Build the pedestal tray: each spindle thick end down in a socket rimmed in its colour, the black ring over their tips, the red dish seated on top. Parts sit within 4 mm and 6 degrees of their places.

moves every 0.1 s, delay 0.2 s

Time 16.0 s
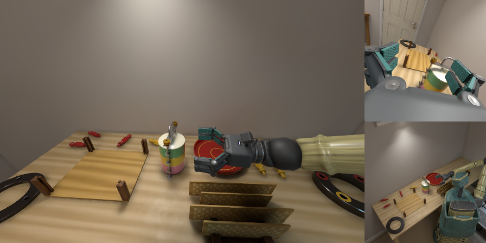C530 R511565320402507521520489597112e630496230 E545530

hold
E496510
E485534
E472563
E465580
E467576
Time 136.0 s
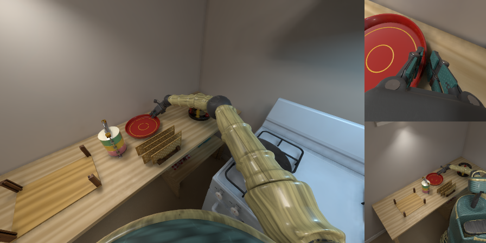C540 R436665467432572514548529583010e543582370 E492540

R500495500
R500485500
R502473500e508486500
R512460502e516477500
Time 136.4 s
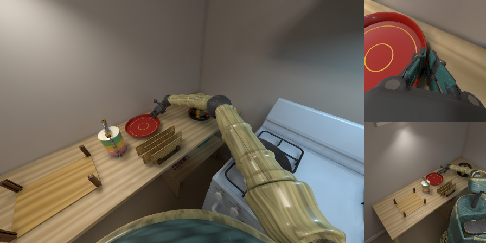C540 R436664468432572515548528583010e543580370 E492540

R524453505e524471499
R537454509e531474499
R545461511e534482499
R551469513e535487498
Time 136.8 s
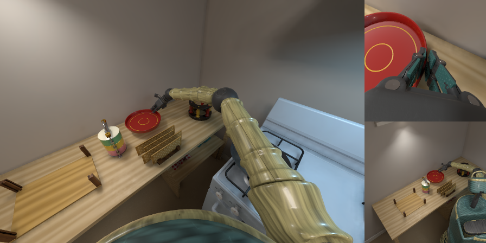C540 R443647469432572515548528583010e553568370 E492540

R553474514498501501500e534489497
R554475514498503500500e533488496
R555478514498505500500
R556479515498506500500
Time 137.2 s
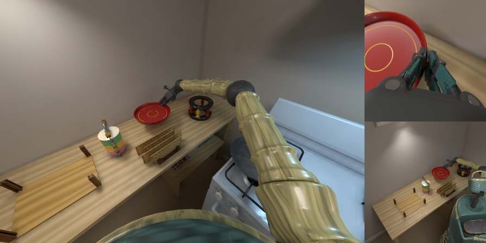C540 R464635475433572515548528583009e567562368 E492540

R557481515498507500500
R555483514498508500500e530491492
R556484514498509500500e529492492
R556486514498509500500e527493491
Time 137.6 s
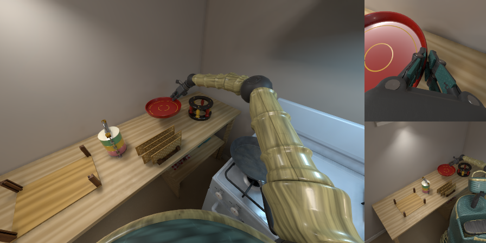C540 R489627481435573521557528578009e581556365 E492540

R556486515499509500500e525494492
R556489515499510500500e524496492
R557490515499510501500
R557491515499509502500
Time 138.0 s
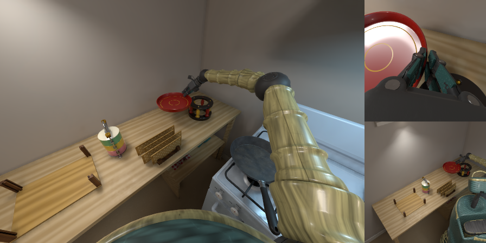C540 R513621488440574529567527569009e592553362 E492540

R557493515499509502500
R557496515499509501500e519508493
R556498514500509501500e517509496
R556502514500508502500e514512497
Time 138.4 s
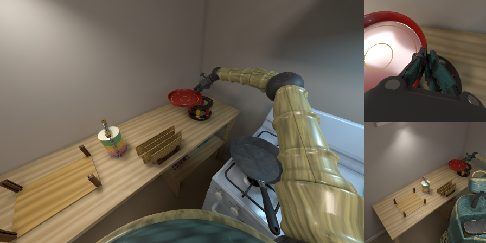C540 R538619495444574538576528559009e600554359 E492540

R553503514500507502500e509514499
R546505512500505502500e506517500
R536507509499504502500e503518501
R523505506
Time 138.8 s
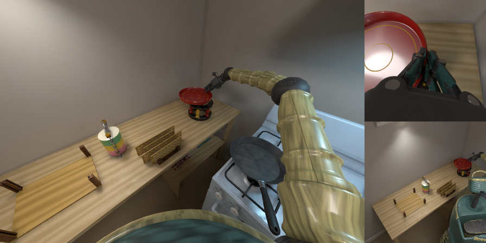C540 R562620501448573544581528551009e604559358 E492540

R514504502500502501500
R505500500
hold
R499497499
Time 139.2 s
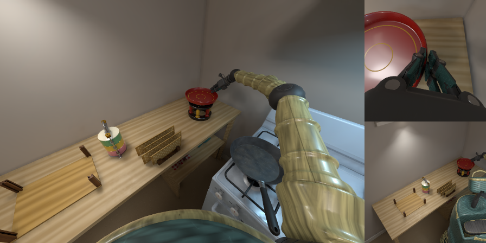C540 R572624503449573546583528548009e605563358 E492540

R499499499498500502500
hold
R499498499499500502500
hold
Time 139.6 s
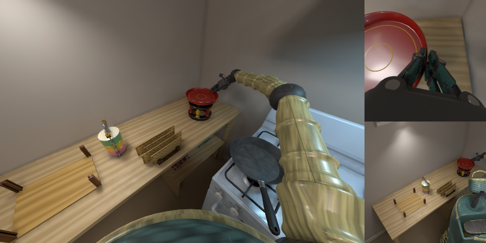C540 R572624503449573546583529548009e605564358 E492540

R499499498
R498506498500500501500
R497514497501500500500
R498515497
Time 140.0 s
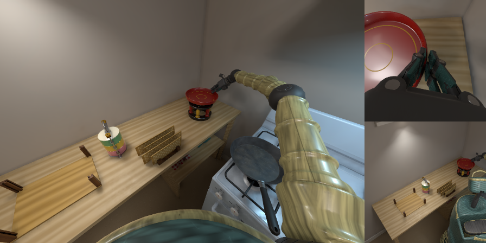C540 R572625503449572546583528548009e605564358 E492540

R499510498
R500506499
R499504499
R499504498
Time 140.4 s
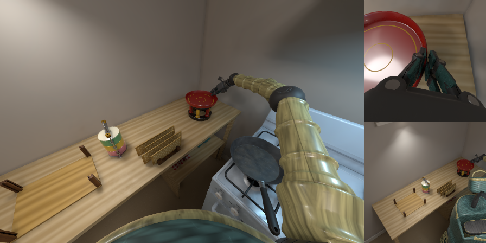C540 R571631503449572547583527548009e605566358 E492540

R499504498
hold
hold
hold
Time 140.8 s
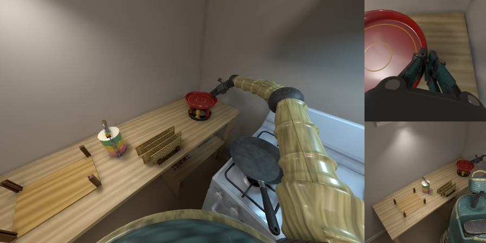C540 R571633503449572547583527548009e605567359 E492540

hold
hold
R498498498
hold
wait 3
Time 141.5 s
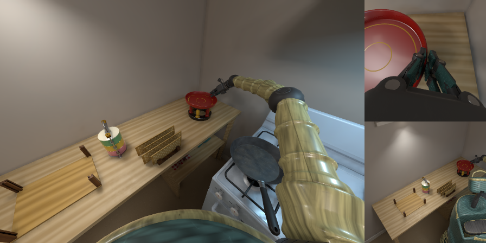C540 R571633503449572547583527548009e606567358 E492540

R499497498501500499500
R498496498502500497500
hold
hold
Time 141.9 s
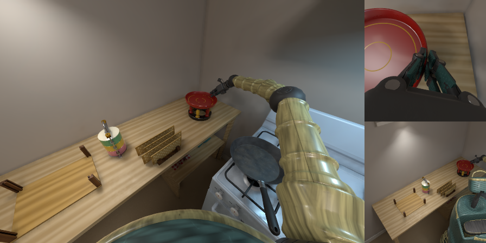C540 R571633503451573548584523549008e607565358 E492540

hold
hold
R500498500
R501498500500500500500
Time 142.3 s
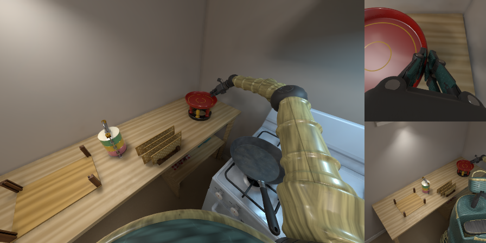C540 R571633503452573548584523549008e606565358 E492540

R500498500501500499500
R499498499501500498500
R498498498
R497498498500500500500
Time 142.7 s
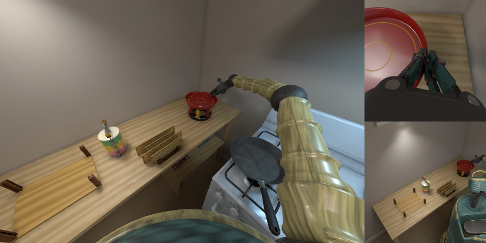C540 R571633503453573549584520550008e606564358 E492540

hold
hold
hold
hold
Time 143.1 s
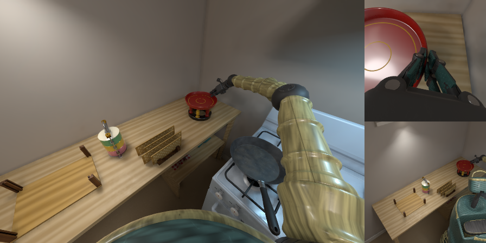C540 R571633503454574550585519550008e607563358 E492540

R499499499500500499521
hold
R499499499
hold
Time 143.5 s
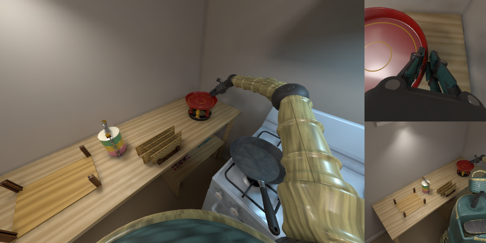C540 R571632503455574550585518550030e607563358 E492540

R500498500
R502490501
R505479501
R510468497e508487494
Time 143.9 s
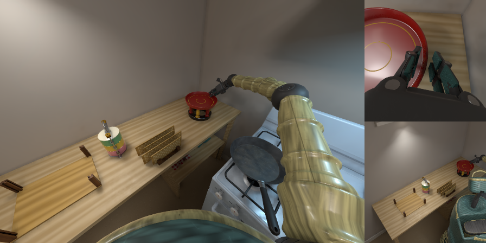C540 R571631503455574550585519550029e606562358 E492540

R515460492500500500540
R519455490500500500540
R518454491500500500540
R514462492500500500539
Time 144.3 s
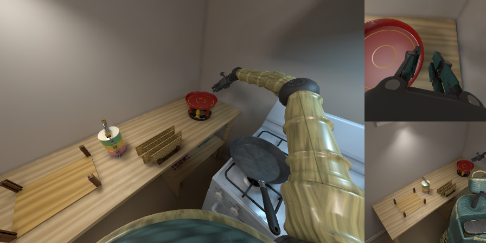C540 R577615501455574550585518550046e611554354 E492540

R510472494
R505485497
hold
R500500500
